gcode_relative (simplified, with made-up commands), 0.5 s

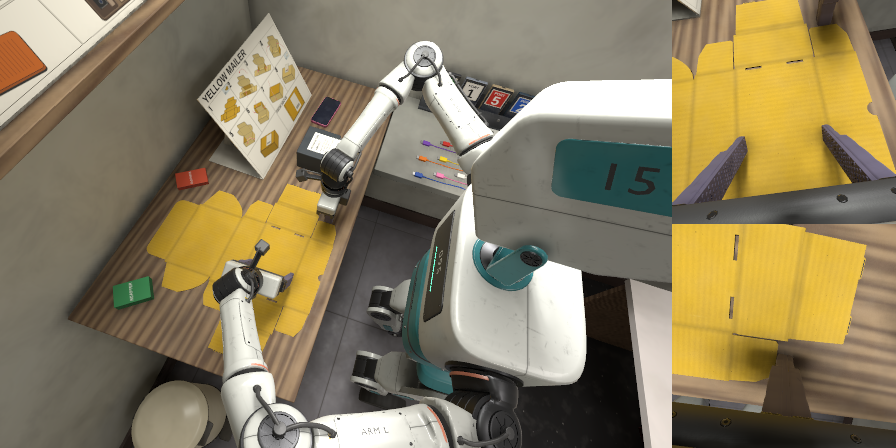R 396 -193 13, 0 -1 -100, -3 -100 1, 0. L 502 18 19, -1 -47 -88, -100 2 0, 108. Base. Camera 318 277 874, 5 -47 -88, -96 -28 9

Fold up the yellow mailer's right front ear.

T1 G91 G1 X1.6 Y0.0 Z-0.6
T2 G91 G1 X0.0 Y0.0 Z0.0 A0.0 B0.0 C0.0 S108.0
